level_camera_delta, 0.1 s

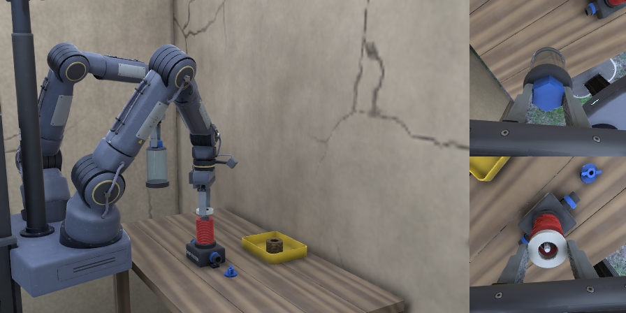R -94 422 1478, -1 100 0, -15 0 -99, 50. L -267 248 1677, 0 100 0, -8 0 -100, 37. Base. Camera 589, 0 18 98, 100 1 0

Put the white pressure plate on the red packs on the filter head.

R500519500500500500526 L500500500500500500490 B500500500
